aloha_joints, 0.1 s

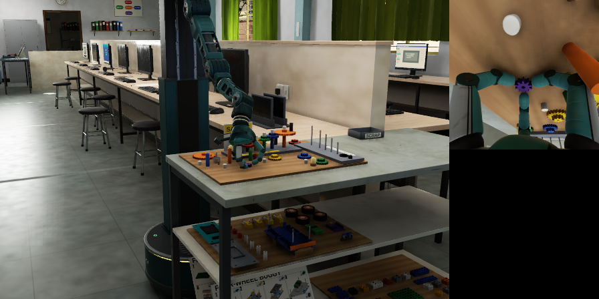R joints 2 36 39 -29 -45 -113, 624 -30 780, 12 17 -98, -65 75 5, 32, tips 0 -26 136, 20 11 134, -21 12 135. Torso joints 734. Base. Camera 2047 -802 1241, -88 42 -24, 43 90 0
[0.033, 0.622, 0.684, -0.498, -0.782, -1.977, 0.22, 0.000, -0.026, 0.136, 0.020, 0.011, 0.134, -0.021, 0.012, 0.135, 0.734, 0.000, 0.000, 0.000]

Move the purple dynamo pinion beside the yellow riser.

[0.035, 0.598, 0.768, -0.470, -0.835, -2.017, 0.24, 0.000, -0.026, 0.136, 0.024, 0.013, 0.136, -0.021, 0.013, 0.135, 0.734, 0.000, 0.000, 0.001]
